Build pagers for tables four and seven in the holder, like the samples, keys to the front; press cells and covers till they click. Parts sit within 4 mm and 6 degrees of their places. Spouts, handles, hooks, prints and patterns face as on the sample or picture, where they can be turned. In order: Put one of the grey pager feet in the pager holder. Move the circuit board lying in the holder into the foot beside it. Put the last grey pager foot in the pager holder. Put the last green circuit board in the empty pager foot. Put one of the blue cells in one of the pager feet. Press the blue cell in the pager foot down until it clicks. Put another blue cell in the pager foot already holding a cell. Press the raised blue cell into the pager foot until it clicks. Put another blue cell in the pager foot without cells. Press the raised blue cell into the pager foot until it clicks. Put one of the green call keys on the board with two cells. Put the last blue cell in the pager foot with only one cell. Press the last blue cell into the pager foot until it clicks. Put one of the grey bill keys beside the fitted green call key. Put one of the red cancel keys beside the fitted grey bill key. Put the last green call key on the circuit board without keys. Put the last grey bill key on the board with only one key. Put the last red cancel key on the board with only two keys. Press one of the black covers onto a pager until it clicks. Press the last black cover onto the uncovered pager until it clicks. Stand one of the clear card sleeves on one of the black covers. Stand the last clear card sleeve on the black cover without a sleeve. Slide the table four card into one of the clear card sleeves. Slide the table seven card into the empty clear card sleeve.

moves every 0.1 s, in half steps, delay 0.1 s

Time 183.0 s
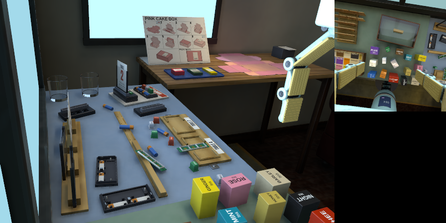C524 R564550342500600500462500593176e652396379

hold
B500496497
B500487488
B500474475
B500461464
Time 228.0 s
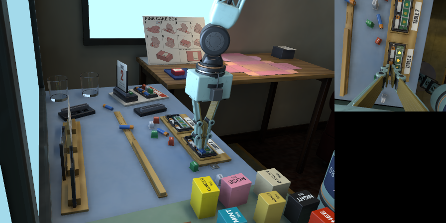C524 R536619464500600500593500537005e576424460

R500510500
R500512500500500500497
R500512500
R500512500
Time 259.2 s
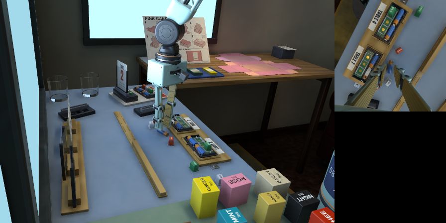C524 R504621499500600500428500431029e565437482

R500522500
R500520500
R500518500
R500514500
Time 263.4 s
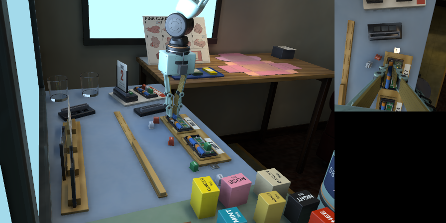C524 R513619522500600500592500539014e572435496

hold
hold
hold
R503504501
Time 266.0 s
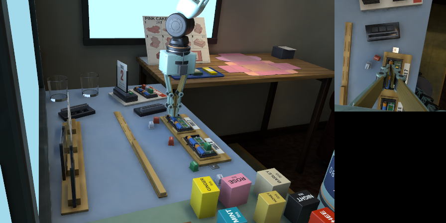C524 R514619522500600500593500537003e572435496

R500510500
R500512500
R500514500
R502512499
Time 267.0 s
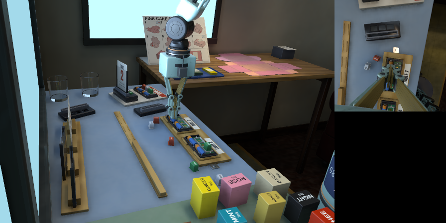C524 R514621522500600500593500537000e571437497

R505480488
R510464473500502500530
R522470446
R529486418500504500500
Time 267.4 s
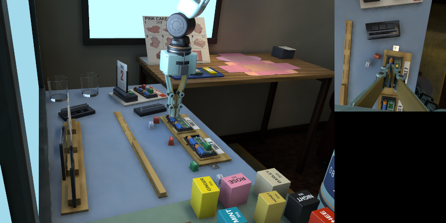C524 R515617519500600500593500536003e574433494

R535496397500506500500
R538498387500506500500
R543500383499506498500
R541500384496506498500
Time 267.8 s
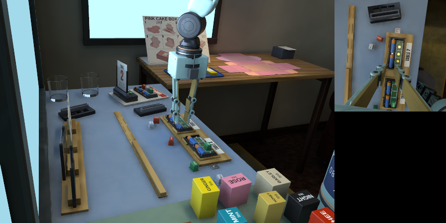C524 R523615498499600501594500533030e577426480

R543500383496506498500
R544500384496506498500
R543502383496508498500
R541504384495508499500
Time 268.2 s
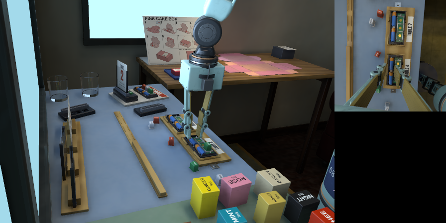C524 R532615472499600502596500528030e579422464

R541506384495506499500
R544506384496506498500
R541508388496506498500
R536510398495504499500
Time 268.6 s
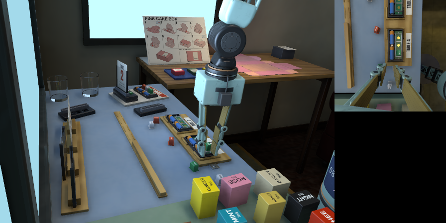C524 R542616447499600502597500523030e581420446

R527510424494504497500
R516510451
R507510477
hold
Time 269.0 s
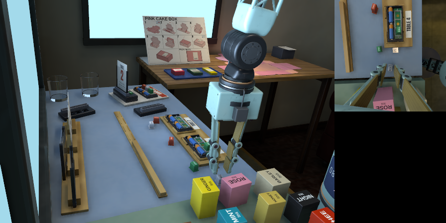C524 R548618430499600501598500520030e581420434

R500502500497500499500
hold
hold
hold
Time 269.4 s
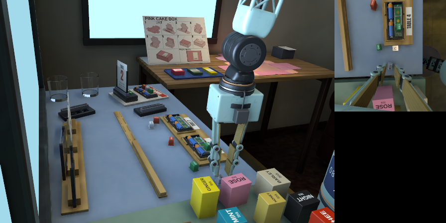C524 R548619429500600500598500520030e580421434

R500508500
R500518500
R498522501
R500520500
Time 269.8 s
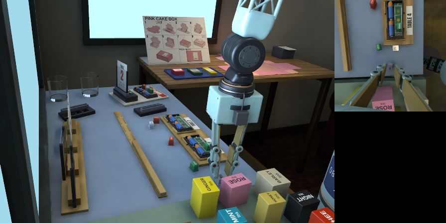C524 R548621429500600500598500520030e579422434

R500514500
R500512500
R500506500
hold
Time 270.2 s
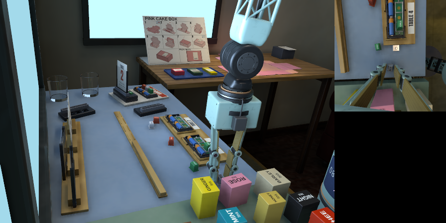C524 R548624429500600500598500520030e575425433

hold
R500500500500500500484
hold
hold
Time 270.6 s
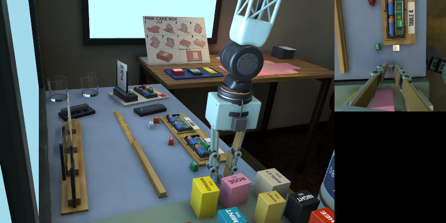C524 R548625429500600500598500520030e575425433

hold
hold
hold
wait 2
R500488500
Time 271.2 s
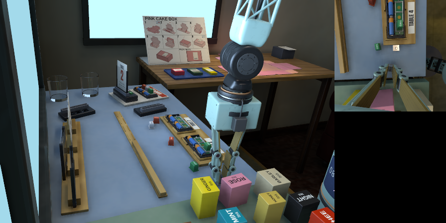C524 R548625429500600500598500520015e575425433

R499470503
R498446513500498500500
R494432529500496500500
R491442561500494500500
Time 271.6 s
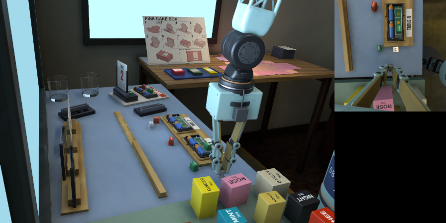C524 R548616431500600500598500521015e581420435

R485466590500490500500
R479490612501488497500
R480500620502488499500
R481506622503486501500
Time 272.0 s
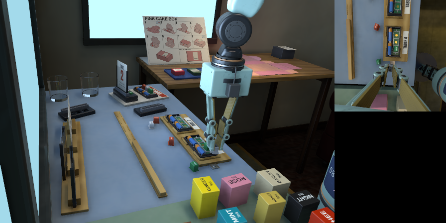C524 R544609451500600498596500528015e588415449

R483508614504488500500
R486508587504492500500
R491510556504494500500
R496506528
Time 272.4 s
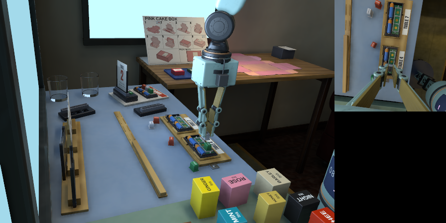C524 R541611471500600497594501535015e586417465

R497506511
hold
hold
R500502500503500501500
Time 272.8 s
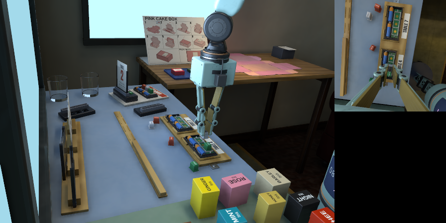C524 R540612474500600499593500536015e585418467

hold
hold
R500500500
hold
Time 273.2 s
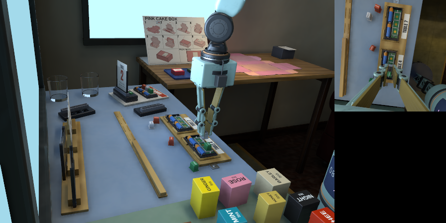C524 R540612474500600500593500536015e585418466

R500508500
R499518498
R499528498
R500530500
R500522500
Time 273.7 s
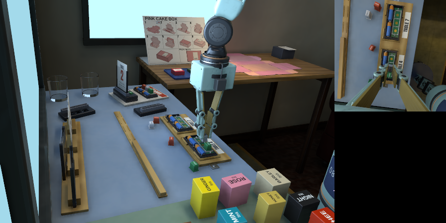C524 R540615474500600500593500536015e581421467

R500512500
R502508499
R500508500
hold
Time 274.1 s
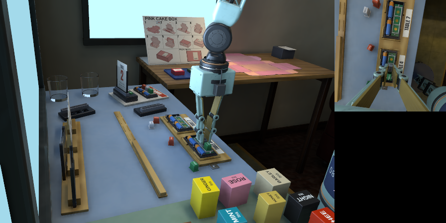C524 R540619474500600500593500536015e578423467

hold
R500500500500500500507
hold
hold
hold
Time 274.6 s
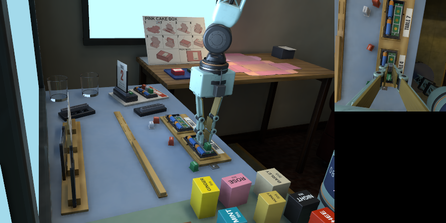C524 R540620474500600500593500536019e578423467

hold
R500494500
R498488501
R498480501
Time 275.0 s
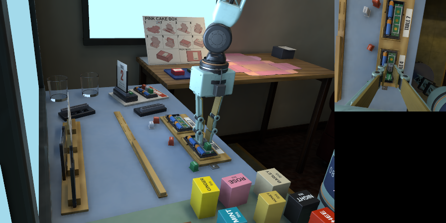C524 R540619474500600500593500536023e578423467

R492478502500502500507
R472486507500512500500
R444498514500522500500
R415506524499534498500
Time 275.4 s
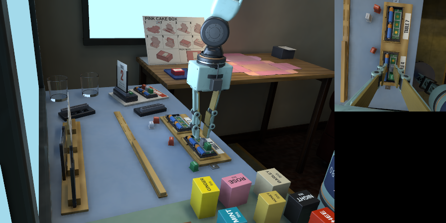C524 R536615475500600500595500531030e581421467

R397508530500542500500
R407512527501536502500
R431514517501526502500
R460512511500516504500
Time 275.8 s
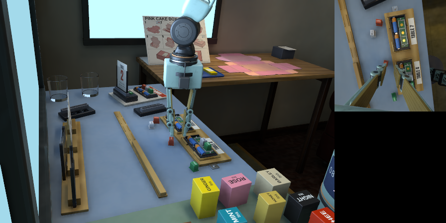C524 R518617480502600500600498506030e572428470

R484510505
R500506500
R502504499502500503500
hold
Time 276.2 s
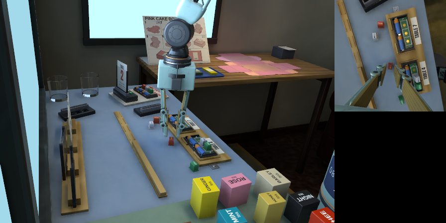C524 R512619482501600499600499499030e568431471

hold
R500500500500500500500
hold
R500502500
R500508500
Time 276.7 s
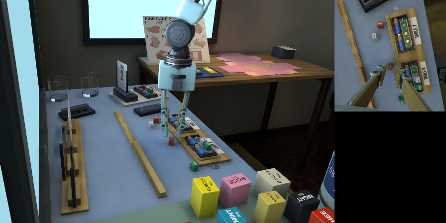C524 R512619482500600500600500499030e569431471

R500516500
R500520500
R500520500
R500516500
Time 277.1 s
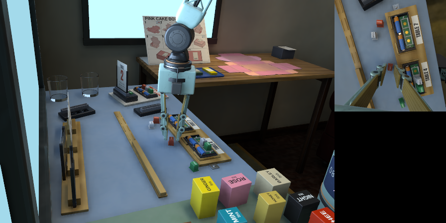C524 R512623482500600500600500499030e567433471

R500510500
R500504500
R500502500
R500502500500500500485
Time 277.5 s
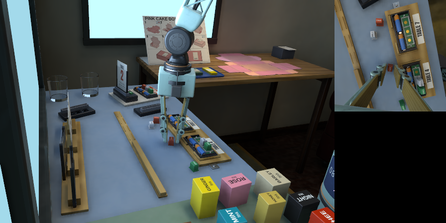C524 R512625482500600500600500499030e565435471

R500500500
hold
hold
R500500500500500500497
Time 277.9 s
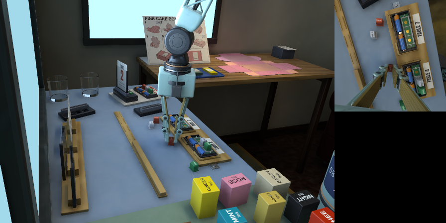C524 R512625482500600500600500499016e565435471

hold
hold
R500484500
R504466500500498500500
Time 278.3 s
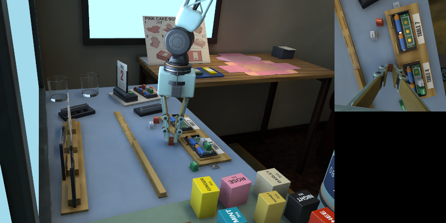C524 R512624482500600500600500499015e565435471

R521442500500492500500
R539430500500482500500
R572444500500468500500
R594474498499458498500
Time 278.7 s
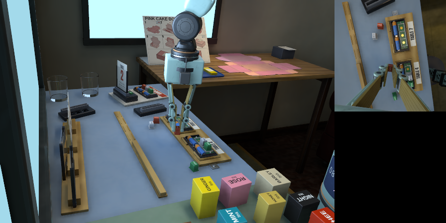C524 R519611482499600500600501509015e575426470

R591498498501460497500
R572506500501470497500
R542510501500482496500
R517510502
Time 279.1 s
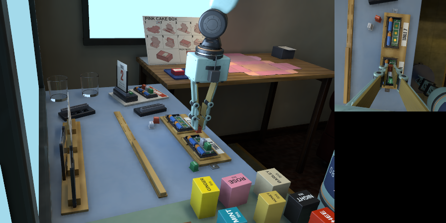C524 R536610482498600500594502535015e585418470

R502508499
R500504500
hold
R500502500
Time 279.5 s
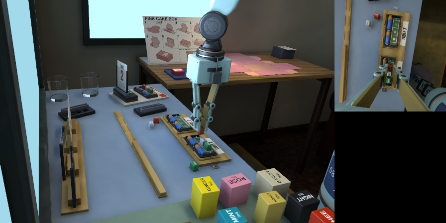C524 R537612482500600500593500536015e584419471

hold
hold
R500508500
R500518500
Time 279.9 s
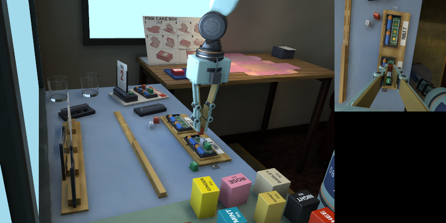C524 R537612482500600500593500536015e584419471

R500528500
R500528500
R500522500
R500514500
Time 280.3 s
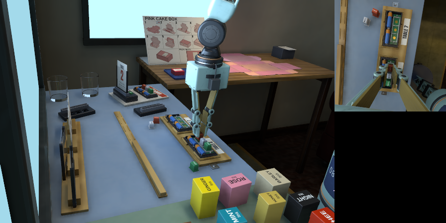C524 R537618482501600500593499536015e579423472

R500508500
R500506500
hold
hold
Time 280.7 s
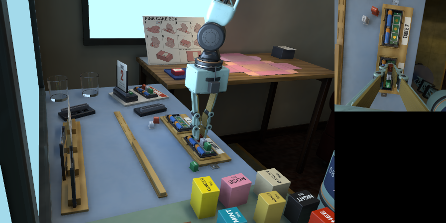C524 R537620482500600500593500536015e577424472

hold
R500500500500498500508
hold
hold
hold
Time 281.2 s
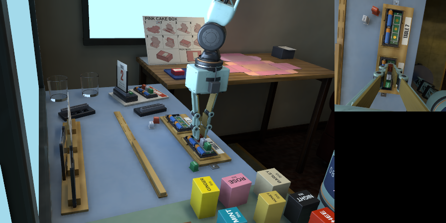C524 R537620482500600500593500537019e577424472

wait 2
R500498500
R500492500
R499484498
R499478498
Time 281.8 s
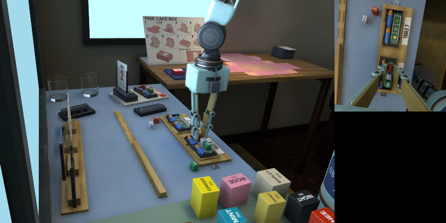C524 R537619482500600500593500537023e578424472

R497480488500500500507
R494490466500498500500
R487500438500494500500
R481502407500490500500
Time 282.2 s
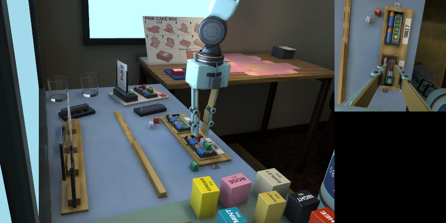C524 R537615478500600500593500537031e581421469

R477504386500488500500
R476508380498488501500
R482512397497490499500
R486512425496492500500
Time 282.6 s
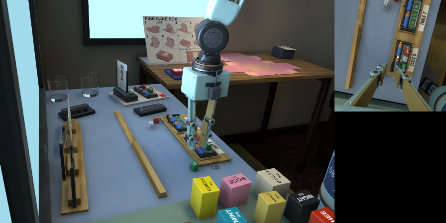C524 R532616455500600502589499545030e577422453

R492512454
R496508481
R498506497
R500504500
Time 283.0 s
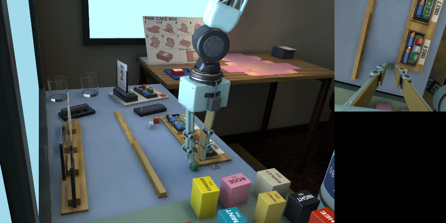C524 R530618444500600502588499548030e575425445

hold
hold
hold
R500510500
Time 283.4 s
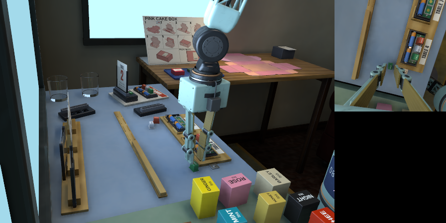C524 R530619444500600500588500548030e574425446

R501518502
R501522502
R500518500
R497514499
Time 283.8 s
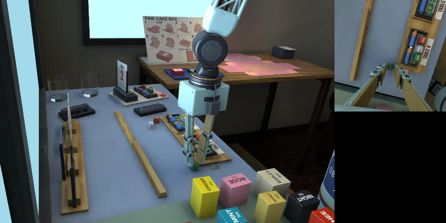C524 R530622444500600500588500548030e571427446

R500512500
hold
R500502500
hold
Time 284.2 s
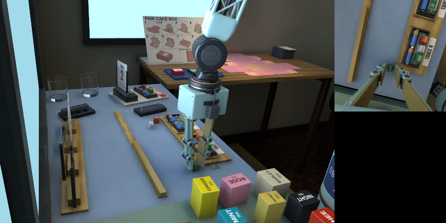C524 R530625444500600500588500548031e569429446

R500500500500500500484
hold
hold
hold
hold
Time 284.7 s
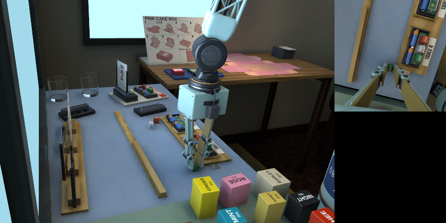C524 R530625444500600500588500548017e569429446

hold
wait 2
R500486500
R499472503
R500456516
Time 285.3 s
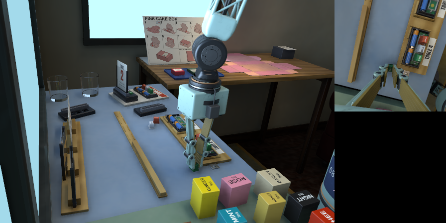C524 R530624444500600500588500548015e570428446

R497450534500502500500
R496464569500504500500
R494486601500506500500
R493500622501506497500
